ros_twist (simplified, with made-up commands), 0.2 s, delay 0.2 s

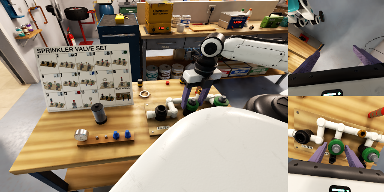R 220 -506 80, 1 0 -100, -60 -80 0, 68. L 346 440 338, 0 0 -100, 0 100 0, 128. Base. Head -50 42. Camera 124 -64 488, 48 -57 -67, -77 -64 0

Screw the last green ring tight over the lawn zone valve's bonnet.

right_twist: {linear: {x: 0.000, y: 0.000, z: 0.000}, angular: {x: 0.00, y: 0.00, z: -0.02}}
right_gripper: {position: 0.029}
left_twist: {linear: {x: 0.000, y: 0.000, z: 0.000}, angular: {x: 0.00, y: 0.00, z: 0.00}}
left_gripper: {position: 0.128}
cmd_vel: {linear: {x: 0.000, y: 0.000}, angular: {z: 0.00}}
head: {pan: 0.00, tilt: 0.00}
